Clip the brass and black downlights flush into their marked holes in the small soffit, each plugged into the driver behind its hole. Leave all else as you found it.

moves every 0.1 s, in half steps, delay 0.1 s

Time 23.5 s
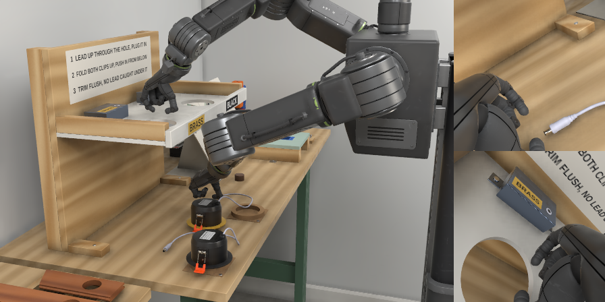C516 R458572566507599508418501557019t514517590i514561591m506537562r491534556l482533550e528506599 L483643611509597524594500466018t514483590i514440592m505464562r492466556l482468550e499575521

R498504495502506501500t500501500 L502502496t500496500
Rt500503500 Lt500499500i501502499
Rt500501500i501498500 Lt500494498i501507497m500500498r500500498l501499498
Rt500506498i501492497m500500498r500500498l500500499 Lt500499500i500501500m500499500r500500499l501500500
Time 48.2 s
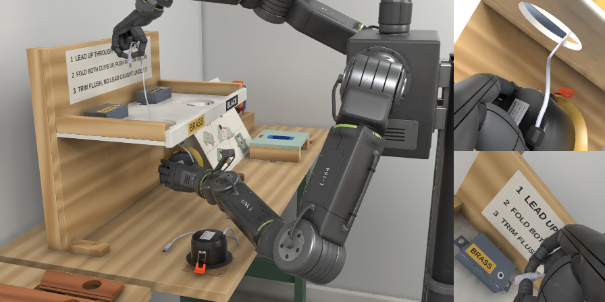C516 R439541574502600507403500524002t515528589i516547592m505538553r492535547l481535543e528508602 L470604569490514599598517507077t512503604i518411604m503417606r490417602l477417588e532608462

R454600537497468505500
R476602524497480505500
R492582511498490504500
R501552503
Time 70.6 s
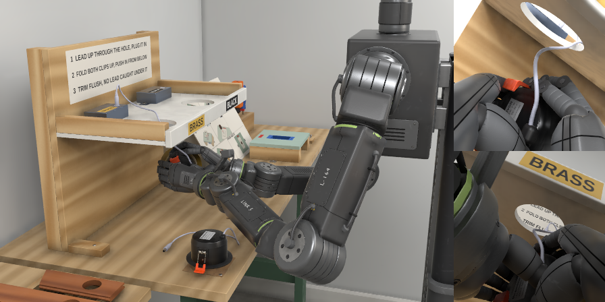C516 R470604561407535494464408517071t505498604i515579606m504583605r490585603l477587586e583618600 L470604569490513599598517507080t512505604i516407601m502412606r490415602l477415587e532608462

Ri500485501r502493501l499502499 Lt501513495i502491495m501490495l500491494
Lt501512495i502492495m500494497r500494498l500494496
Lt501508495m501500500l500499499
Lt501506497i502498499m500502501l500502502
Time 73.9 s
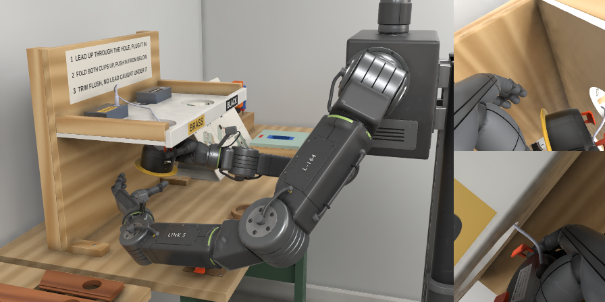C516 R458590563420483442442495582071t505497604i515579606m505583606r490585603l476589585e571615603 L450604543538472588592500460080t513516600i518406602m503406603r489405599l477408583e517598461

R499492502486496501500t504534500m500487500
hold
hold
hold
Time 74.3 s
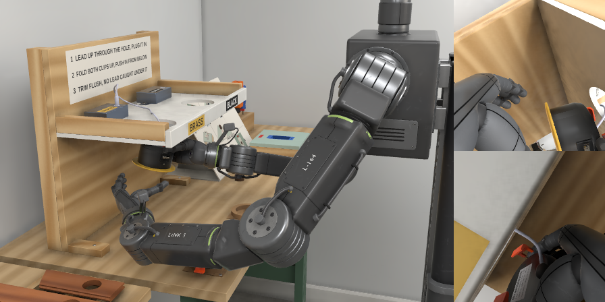C516 R457588563422477442440503580071t505497604i515579606m505583606r490585603l476589585e570614602 L450604543538472588592500460080t513516600i518406602m503406603r489405599l477408583e517598461

hold
hold
R505498503
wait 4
R502484501 Lt500495503i500506503m500505503r500505503l500505504
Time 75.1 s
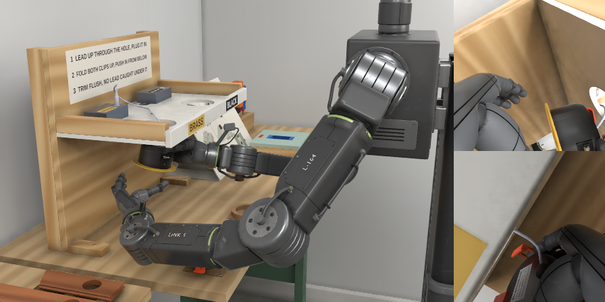C516 R457588564421477442440503580071t505497604i515579606m505583606r490585603l476589585e570615603 L450604543538472588592500460080t513516600i518406602m503406603r489405599l477408583e517598461

R502470501 Lt500490504i500512504m500511503r500511503l500509506
R502460501 Lt500488503i500513503m500512502r500512502l500509506
R502462501 Lt500494502i500503501m500499500r500505500l500503502
R504468502 Lt500485503i500504502m500501501r500503500l500502501
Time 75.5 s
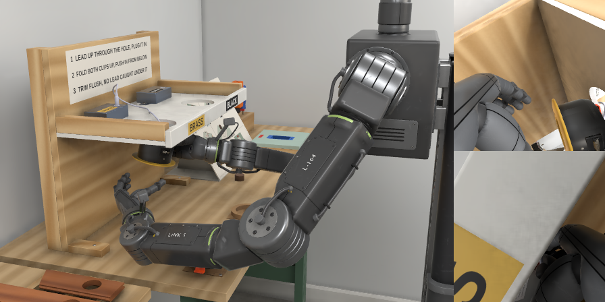C516 R457584564421478442440503580071t505497604i515579606m505583606r490585603l476589585e569614604 L450604543538472588592500460075t513506604i518418605m503417605r490416602l477417588e517598461

R504476502 Lt500503500i500503500m500505500r500504500l500502501
R504482502 Lt500500499i500503499m500504499l500503501
Lt500501499i500500499m500503500r500502500l500502501
R502490501 Lt500498499i500500499m500502500
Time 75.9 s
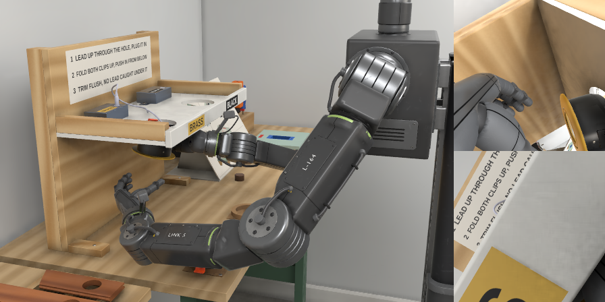C516 R457581564421477442440503580071t505498604i515579606m505583606r490585603l476589585e567613605 L450604543538472588592500460071t513503605i518421606m503418605r490420602l477419589e517598461

Lt500492501i500506500m500504500
R504496502 Lt501477501i500514501m500508500
R504498502 Lt500501500i500498500m500500499
Lm500498500
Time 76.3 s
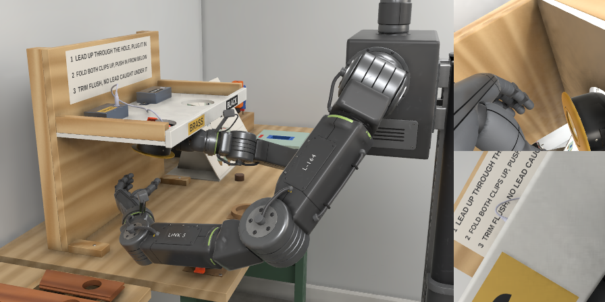C516 R457580564421477442440503580071t505497604i515579606m505583606r490585603l476589585e566613605 L450604543538472588592500460049t513489606i518429606m503424605r490420602l476420590e517598460

Lm500496500
L507492522506502506500
L509482559514504512500
L513472591523506517500
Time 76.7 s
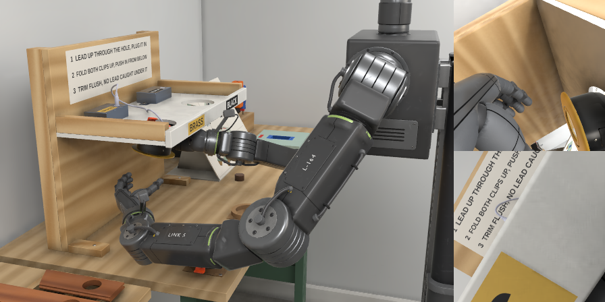C516 R457580564421477442440503580071t505498604i515579606m505583606r490585603l476589585e567613605 L450604544539472588592501460067t513500605i518420605m503421605r490420602l476420590e517599461

L516466603524506519500
L517464588521504516500
L515466558512502511500
L512468529506502506500
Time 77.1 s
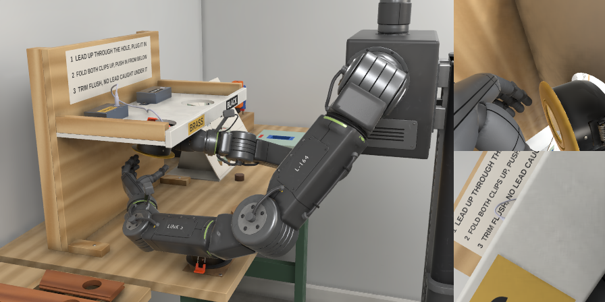C516 R457580564421477442440503580071t505497604i515579606m505583606r490585603l476589585e567613605 L452599559545465582589515458067t513501605i518420605m503420605r490420602l476420590e515602474

L510474512
L507482504
L505488503
L505492503502500501500i502501500
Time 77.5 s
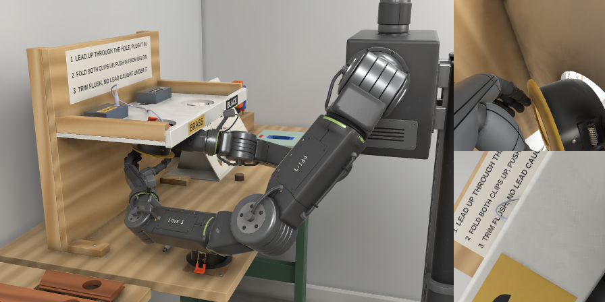C516 R457580564421477442441502580071t506497604i515579606m505583606r491585603l476589585e567613605 L453595561546464582589517458068t512501605i516420605m503420605r490420602l476420590e514602476

hold
Lt501500499
Li503501501
Rt503525501i499490501m499490500r500495501 Lt502500500
R504502502t501508501i500496500m500497500r500498500 Lt502500500i504501501
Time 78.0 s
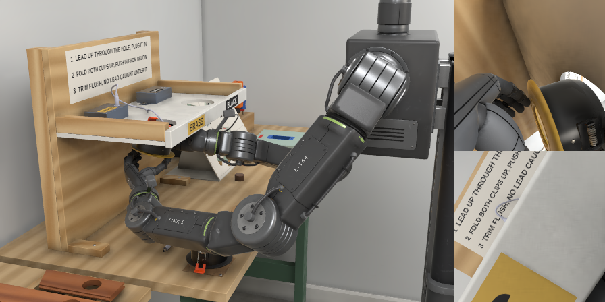C516 R457580564421477443441502580071t506497604i515579606m505583606r491585603l476589585e567613605 L453595561545464581589517458068t511501604i516420605m503420605r490420602l476420590e515602476

Rt500499500i500501500m500501500r500501500
R504506502m500502500r500502500l500502499 L504492505i504501500
R503508504t500502500i499501500m499502500r500503500l500503498 Lt502499500i504500500
R502510505t500503501i499501500m500502500r500503499 Lt503498501i503500500
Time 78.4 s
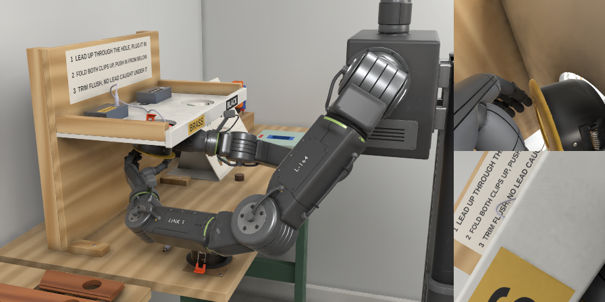C516 R457580563422477442440502580080t506490603i516581606m505585606r491587603l477590584e567613605 L453595561546464581589517458068t511502604i518421606m503420605r490420602l476420590e515602476

R503510504t500499500i499505499m500506499r500506497l499503497
R504510502t502493497i501514495m500510496r499512493l496512489 Lt504499501
R504508500t503492495i502513494m499509495 Li499500500
R505510503t503493495m499507496r498506497l498508492 Lt504500500
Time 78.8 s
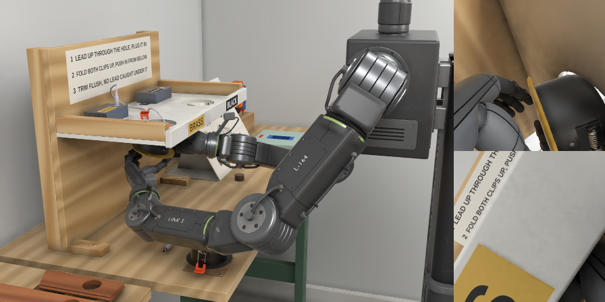C516 R457582564421477442440502580081t509484601i516592603m505593604r491596598l476598578e568613605 L453594562546464581589518458066t511500605i520421606m503420605r490420602l476420590e514602476

R507510504t503498498r498502499l500500499 L503498499t504501500i498500500
R510514507t502500500i501502499r499499501l501497503
R513516509t502501501m495503499l501497504 Li499500500
R518516514m494503499l501496504 Lt501501500
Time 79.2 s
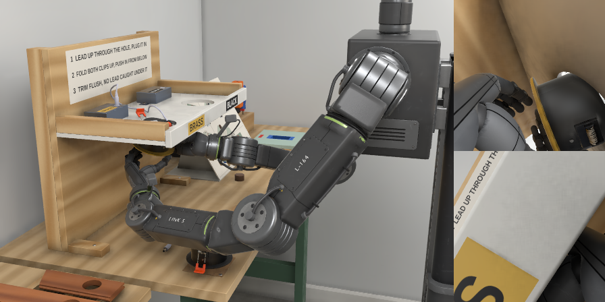C516 R458583564422477442440501580081t512481599i518596600m508596601r489599597l476600575e569614605 L454594561546464581589518458067t515500605i518421606m503420605r490420602l476420590e514602476

R522516518t500501500m493503499l500496504 Lt499501500
R531512523l500497503 Lt498500500
R542510527m500499500 Lt498500500
R557510537
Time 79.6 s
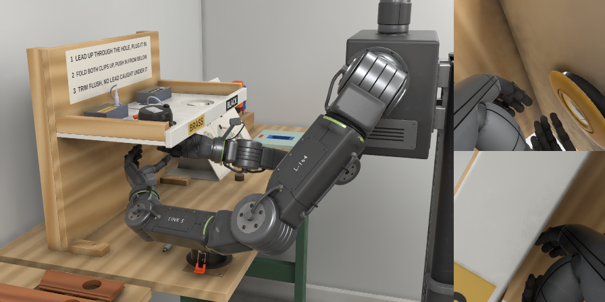C516 R462586567421477442440502580081t513482599i518598599m502599600r489598597l476595580e572615606 L453594562546464581589518458068t514501605i518421606m503420605r490420602l476420590e514602476

R570512548t500499500
R583512562m501499500
R589512567
R569508550
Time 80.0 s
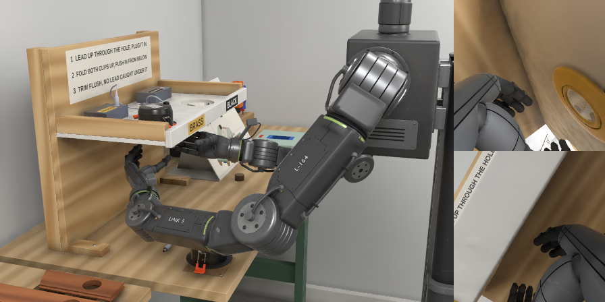C516 R473588575421478442440503580081t513481599i518598599m503598600r489598597l476595580e583615613 L453594561546464581589518458068t513501605i518421606m503420605r490420602l476420590e514602476

R540504528
hold
hold
hold
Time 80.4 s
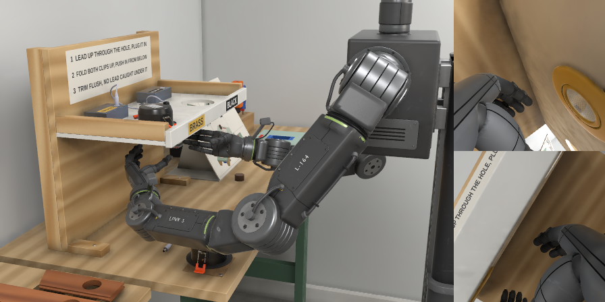C516 R479589580422477442440503580081t513481599i518598599m503598600r489598597l476595580e592615618 L454594562546464581589518458068t513501605i518421606m503420605r490420602l476420590e514602476

hold
R504498500 L508486502505500491500
L512476502511500483500
L514466503518500475500
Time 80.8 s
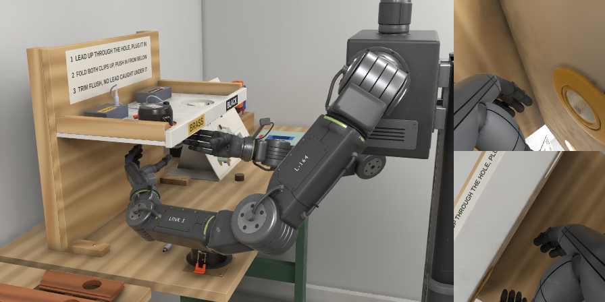C516 R479589580421477442440503580081t513481599i518598599m503598600r489598597l476595580e592615618 L454593562545462581589516458068t513501605i518421606m503420605r490420602l476420590e514602476

L516464504519500472500
L516462504519500472500
L516464504519500474500
L514468503517500477500
